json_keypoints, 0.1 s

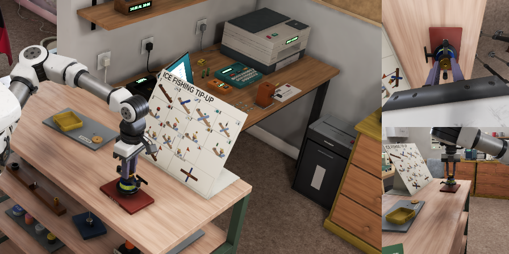R 603 -188 890, 0 0 -100, -98 -19 0, 26. Camera -377 -1116 1959, 67 50 -55, 65 -75 13
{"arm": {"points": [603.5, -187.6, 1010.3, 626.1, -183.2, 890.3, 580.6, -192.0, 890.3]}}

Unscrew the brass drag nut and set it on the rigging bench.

{"arm": {"points": [604.1, -189.0, 1010.3, 618.2, -175.2, 890.3, 588.9, -200.2, 890.2]}}
